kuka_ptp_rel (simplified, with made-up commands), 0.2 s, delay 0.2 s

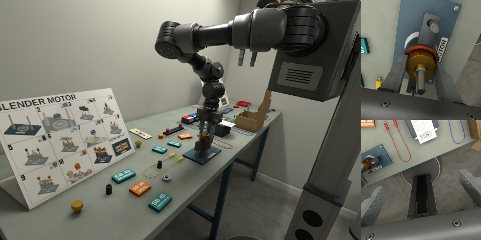R joints 142 12 -118 128 -46 31 -154, 375 -94 429, 0 0 -100, 0 -100 0, 110. L joints 83 23 -121 125 -65 -24 109, 351 182 101, 0 0 -100, -98 -19 0, 40. Torso joints 914. Base. Camera -152 878 447, 66 -68 -32, -68 -72 11

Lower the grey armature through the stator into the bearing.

L: PTP_REL {A1 0.02, A2 -0.05, A3 0.02, A4 -0.06, A5 0.00, A6 0.06, A7 0.00}
L: GRIP(55.5)
